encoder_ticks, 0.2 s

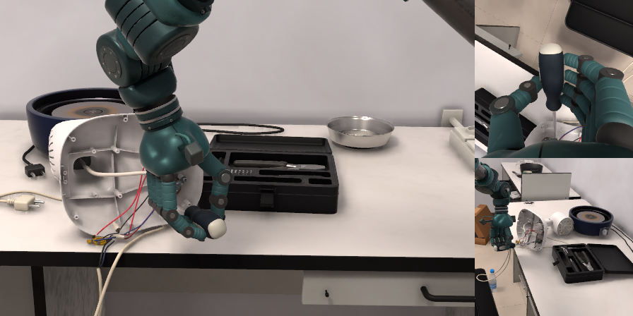R joints -59 47 87 23 62 -76, 383 444 91, 1 -35 -94, -42 85 -32, 24, tips 0 -24 145, 35 18 146, 12 19 146, -12 18 146, -35 16 146. Camera -571 403 510, 94 -1 -33, 0 -100 2
1381,2584,3034,2314,2752,1188,24,0,-24,145,35,18,146,12,19,146,-12,18,146,-35,16,146

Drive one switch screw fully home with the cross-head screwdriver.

1381,2586,3031,2317,2752,1185,9,0,4,133,35,6,142,12,5,140,-12,8,142,-35,7,143
